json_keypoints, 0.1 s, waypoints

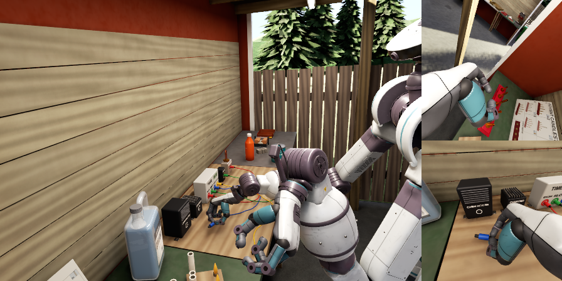R 767 -61 848, 19 50 -85, 90 -44 -5, 0, tips 24 44 134, 28 66 136, 9 55 82. L 486 545 1197, 78 31 -54, 54 -77 34, 10, tips 24 -37 133, 26 -80 135, 9 -54 92. Base. Camera 355 1034 1599, 33 -90 -28, -94 -32 -7
{"right": {"points": [744.0, -120.4, 949.3, 757.9, -56.6, 848.2, 775.9, -65.3, 847.1], "thumb": [24.2, 44.3, 133.7], "index": [27.6, 65.7, 136.0], "middle": [8.7, 54.9, 82.3]}, "left": {"points": [391.5, 508.3, 1262.0, 493.6, 533.4, 1202.3, 477.5, 556.4, 1192.0], "thumb": [23.9, -36.7, 133.3], "index": [25.9, -79.7, 135.4], "middle": [8.9, -54.5, 92.3]}, "base": [0.0, 0.0, 0.000]}

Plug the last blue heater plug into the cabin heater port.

{"right": {"points": [734.0, -118.0, 956.7, 765.2, -52.3, 860.8, 780.0, -65.7, 858.5], "thumb": [25.1, 51.4, 130.7], "index": [28.6, 59.7, 133.0], "middle": [8.8, 55.6, 79.8]}, "left": {"points": [391.4, 509.2, 1263.4, 493.1, 533.6, 1202.6, 477.2, 556.6, 1192.5], "thumb": [23.9, -36.4, 133.7], "index": [25.6, -79.7, 135.3], "middle": [8.9, -54.5, 91.8]}, "base": [0.4, 0.0, 0.001]}
